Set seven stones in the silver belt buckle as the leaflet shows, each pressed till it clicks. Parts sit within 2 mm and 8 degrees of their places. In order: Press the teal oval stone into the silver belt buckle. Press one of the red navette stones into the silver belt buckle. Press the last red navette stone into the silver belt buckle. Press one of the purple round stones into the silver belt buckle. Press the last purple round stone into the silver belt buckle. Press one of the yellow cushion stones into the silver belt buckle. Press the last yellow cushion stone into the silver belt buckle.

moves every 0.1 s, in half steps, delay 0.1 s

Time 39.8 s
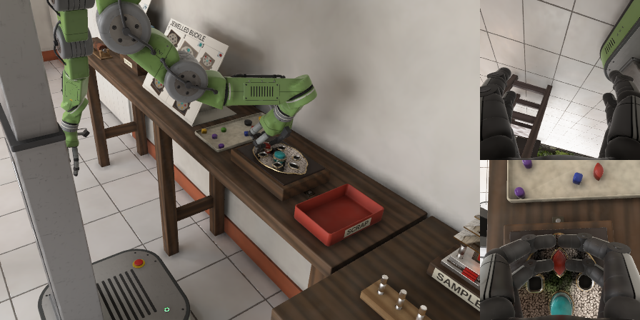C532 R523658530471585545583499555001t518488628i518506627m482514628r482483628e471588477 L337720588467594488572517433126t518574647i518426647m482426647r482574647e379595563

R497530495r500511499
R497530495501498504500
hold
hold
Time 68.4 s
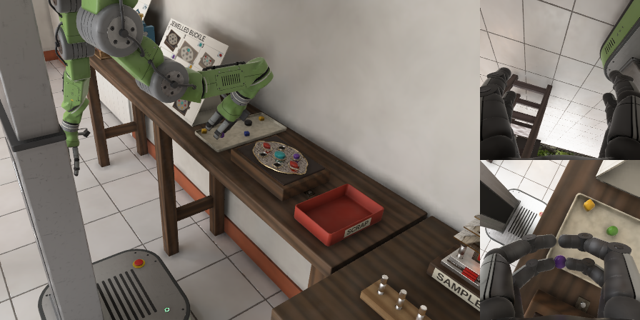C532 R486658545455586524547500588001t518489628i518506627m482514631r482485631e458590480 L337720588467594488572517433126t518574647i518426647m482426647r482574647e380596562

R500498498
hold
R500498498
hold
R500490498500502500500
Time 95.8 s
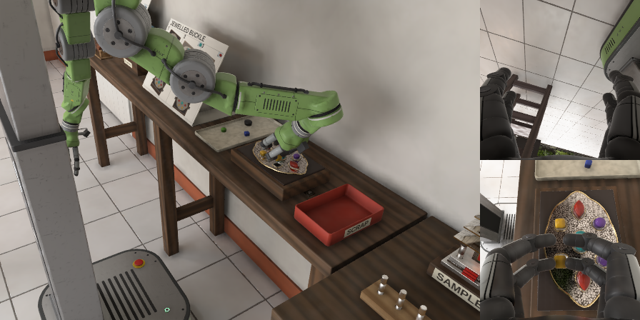C532 R529651504464578552582500557007t518488631i518512630m482514631r482486631e477584468 L337720588467594488572517433126t518574647i518426647m482426647r482574647e380596561

R498516500500498500500r500520486
R496516501r500521486
R498514500m500479486
R498514500
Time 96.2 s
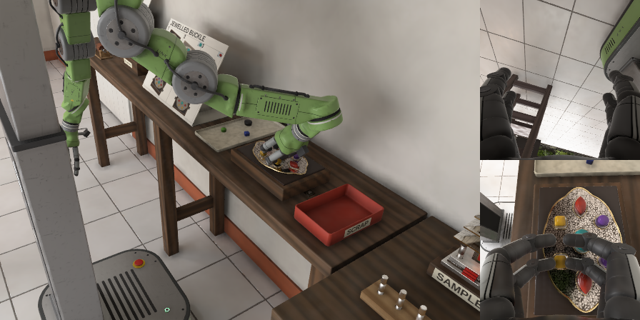C532 R529655504463578551582500558007t518488631i518512630m482514631r482486631e478584468 L337720588467594488572517433126t518574647i518426647m482426647r482574647e380596561

R500510498r500522485
R500510498m500478485
R498514498
R498520498r500523485
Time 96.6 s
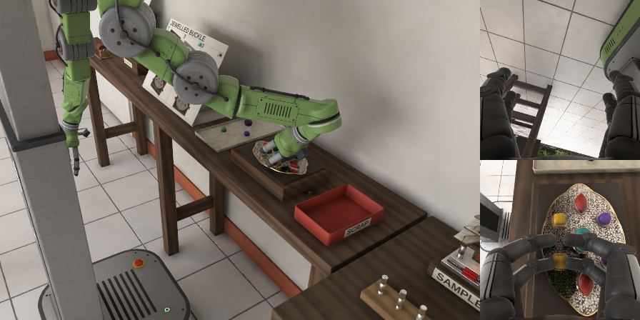C532 R529657504464578551582500558007t518488631i518512630m482514631r482486631e478585468 L337720588467594488572517433126t518574647i518426647m482426647r482574647e380596562

R498528500r500523485
R498534498m500477485r500524485
R498536498
Rr500526486
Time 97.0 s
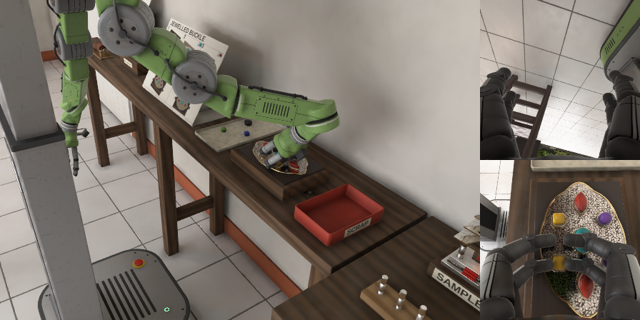C532 R529658505465579551582499558007t518488631i518512630m482513629r482484629e479585469 L336721588467594488573517433126t518574647i518426647m482426647r482574647e380596562

R497534497m500477488r500527487
Rr500529487
Rm500477489r500529488
R497528495t500493500i500507501m500485492r500522491
R497522495t500487501i500513500m500492494r500516493
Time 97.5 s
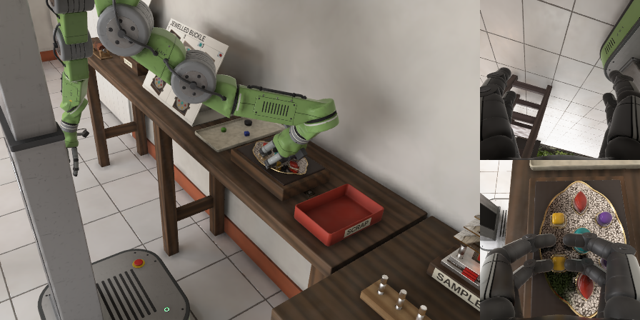C532 R529658505466579550582499557007t518488631i518512630m482513628r482483628e479585469 L336721588467594488572517433126t518574647i518426647m482426647r482574647e380596561

R497514497t500483500i500517500m500499496r500509495
R499506496t500484503i500519505m500507504r500501504
R501496496t500486509i500517512m500514515r500495513
R501486496t500484514i500515513m500521520r500485521
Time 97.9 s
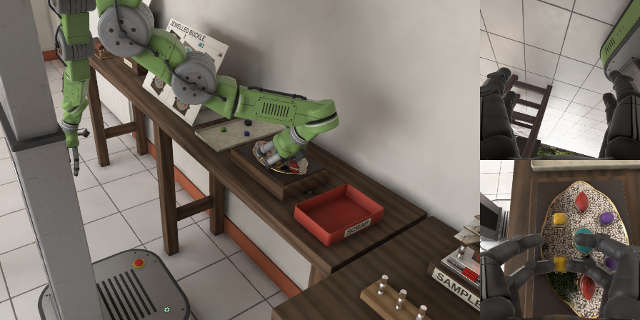C532 R528658505465579550582500557041t518471632i518528632m482515627r482485627e478585469 L337721588467594488572517433126t518574647i518426647m482426647r482574647e381597561

R498472500t500484511i500517510m500531517r500470521
R493456506502502502500t500480506i500519505m500533507r500457514
R496434521502512500500i500514502m500523501r500466502
R496424540502526500500t500492500m500513498r500483496
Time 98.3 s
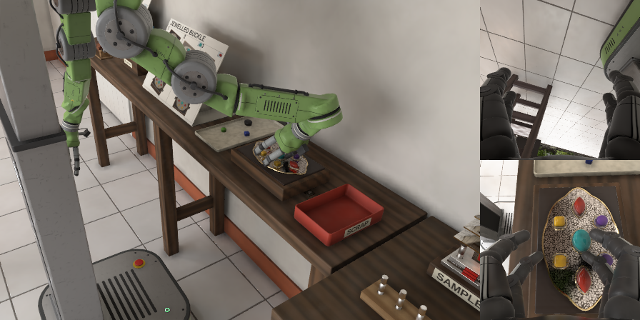C532 R529652505464578551582500557084t518450647i518550646m482546648r482458651e476584468 L338720588467594488572517433126t518574647i518426647m482426647r482574647e381596561

R505416544502526502500m500504498e473488506
R521406532m500501499e504478507
R535412509500496502500
R536436486500480502500
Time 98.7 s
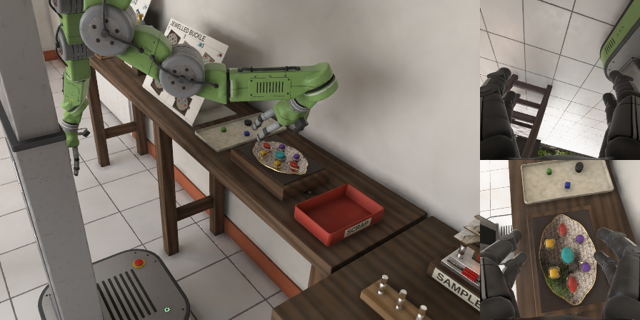C532 R531635513473578556589499545099t518442647i518558647m482559647r482442647e472581470 L337720588467594488572517433126t518574647i518426647m482426647r482574647e380596562

R527462476502476502500
R518476480502480500500
R507488486
R501494494500496500500
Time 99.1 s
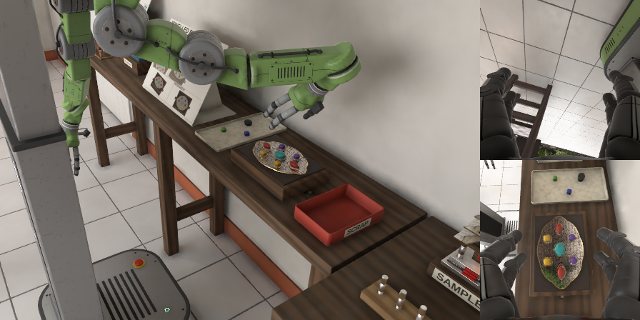C532 R537625509465578552583499556100t518442647i518558646m482559647r482442647e482573470 L337720588467593488572517433126t518574647i518426647m482426647r482574647e380596562

hold
R498498500
hold
hold
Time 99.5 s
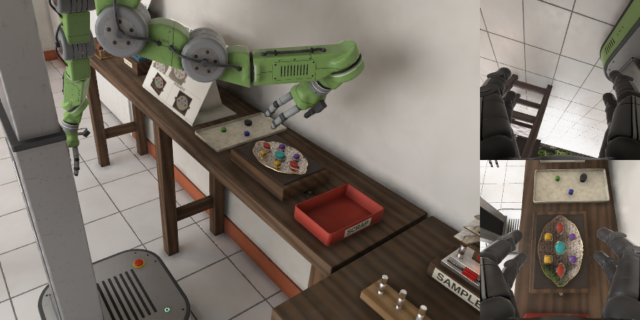C532 R537624509464578552582500558100t518442647i518558646m482559647r482442647e483572470 L337720588467594488572517433126t518574647i518426647m482426647r482574647e380596562

hold
R496500499
hold
hold
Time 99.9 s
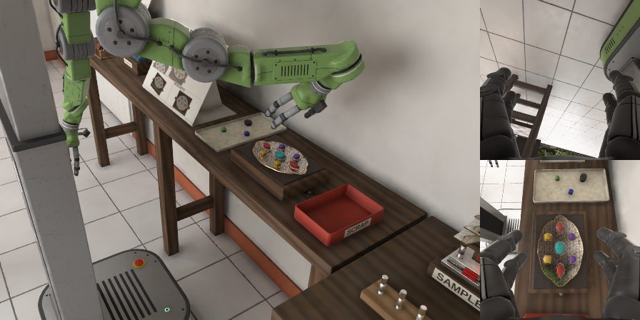C532 R537625509464578552582500558100t518442647i518558646m482559647r482442647e483572470 L337720588467594488572517433126t518574647i518426647m482426647r482574647e380596562

hold
R500500500
hold
hold
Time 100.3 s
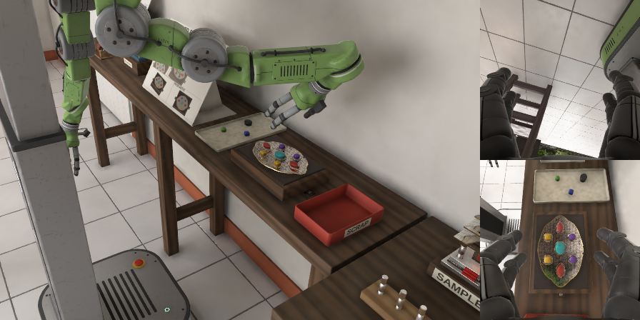C532 R537625509464578552582500558100t518442647i518558646m482559647r482442647e483572470 L337720588467594488572517433126t518574647i518426647m482426647r482574647e380596562

hold
hold
hold
hold
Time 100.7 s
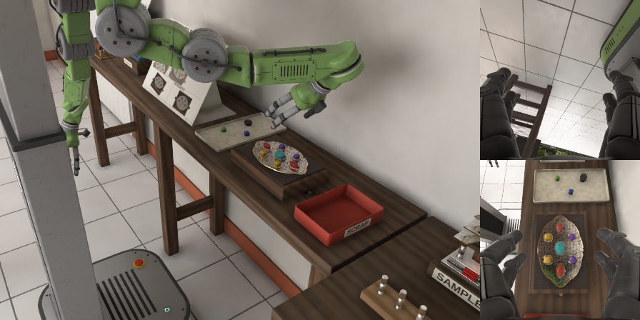C532 R537625509464578552582500558100t518442647i518558646m482559647r482442647e483572470 L337720588467594488572517433126t518574647i518426647m482426647r482574647e380596562

hold
hold
hold
hold
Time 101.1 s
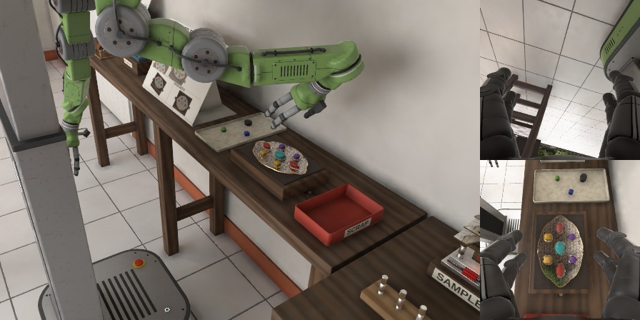C532 R537625509464578552582500558100t518442647i518558646m482559647r482442647e483572470 L337720588467594488572517433126t518574647i518426647m482426647r482574647e380596562

done
